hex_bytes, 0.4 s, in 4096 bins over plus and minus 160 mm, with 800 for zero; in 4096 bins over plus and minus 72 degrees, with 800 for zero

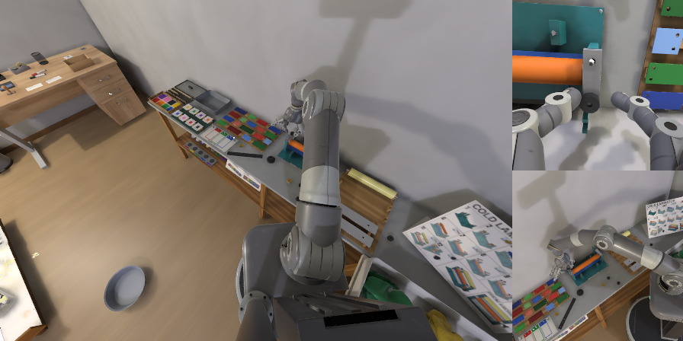R 216 769 780, 0 100 0, -78 0 63, 36, tips 0 -33 177, 30 125 157, 0 27 178, -30 123 159. Base. Camera 897, 0 84 54, 100 0 0

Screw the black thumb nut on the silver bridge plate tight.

79977D7FF7D882C533C92800800800800800800800800800800800800800800801
